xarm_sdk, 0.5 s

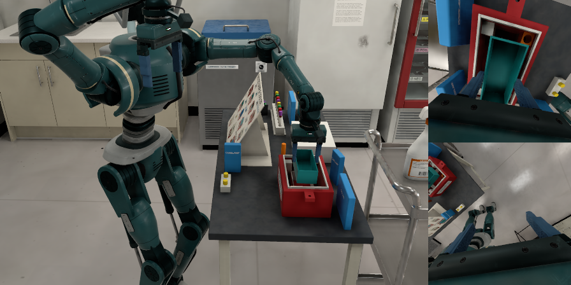R 345 -335 571, 0 0 -100, 0 -100 0, 110. L 566 142 158, -2 0 -100, -91 -42 2, 65. Base. Camera 915 -1107 880, -44 77 -46, 88 48 -2
right.set_servo_cartesian([344.8, -335.0, 570.7, -180.0, 0.0, 0.0])
right.set_gripper_position(850)
left.set_servo_cartesian([566.0, 142.4, 158.3, 178.8, 0.3, -65.0])
left.set_gripper_position(505)
base.move(0.0, 0.0, 0.0)

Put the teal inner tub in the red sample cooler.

right.set_servo_cartesian([344.8, -334.8, 570.5, -180.0, 0.0, 0.0])
left.set_servo_cartesian([567.5, 142.9, 123.7, 177.1, 1.1, -64.9])
left.set_gripper_position(452)
